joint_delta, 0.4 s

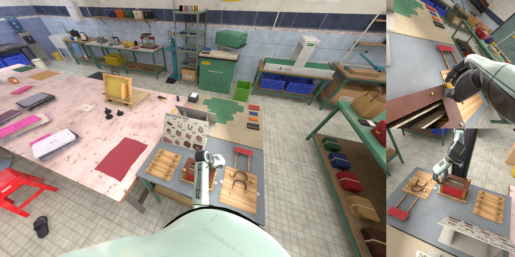R joints -19 6 97 -32 -84 60, 585 65 156, 1 0 -100, 73 -69 1, 15, tips 19 38 149, 31 72 150, 8 73 149, -13 51 68. Torso joints 837. Base. Head 23 46. Camera 104 32 1011, 64 27 -72, 39 -92 0

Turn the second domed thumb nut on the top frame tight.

R473615347450292844485t502513496i499494498m499495498r500500500 B500500500
